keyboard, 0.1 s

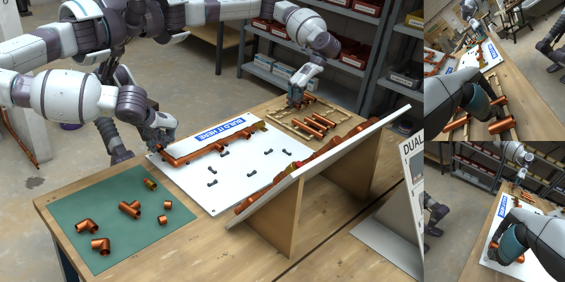R -140 762 1060, -10 99 12, 80 1 60, 9, tips 22 37 153, 24 77 154, 9 55 79. L 370 776 1407, 0 100 0, 72 0 70, 5, tips 22 -42 153, 24 -78 155, 9 -56 79. Base. Camera 1607, 2 57 82, 100 -4 0

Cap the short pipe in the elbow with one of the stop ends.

R> d1 f2 s1 x9 L> x5
